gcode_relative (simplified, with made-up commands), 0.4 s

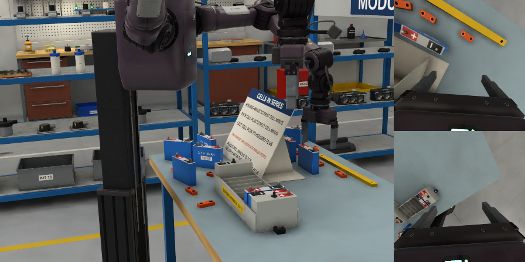R 454 -380 416, 0 0 -100, 0 -100 0, 110. L 515 261 143, 0 0 -100, 78 -63 0, 110. Base. Camera 508 -1556 638, -22 95 -24, 98 22 -3

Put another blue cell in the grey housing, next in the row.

T1 G91 G1 X-0.4 Y1.0 Z0.4
T2 G91 G1 X-26.3 Y94.1 Z0.3 A-0.2 B0.0 C-17.4 S110.0
